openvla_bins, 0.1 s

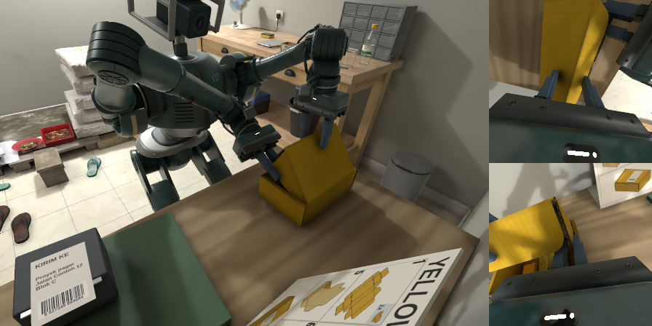R 83 24 607, 55 77 -33, -81 38 -45, 12. L 168 -57 622, 1 84 54, -66 -40 64, 45. Base. Camera 1286, 3 -81 -59

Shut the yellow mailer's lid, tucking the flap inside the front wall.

119 121 136 126 124 127 28 128 129 129 126 130 125 98 128 128 128
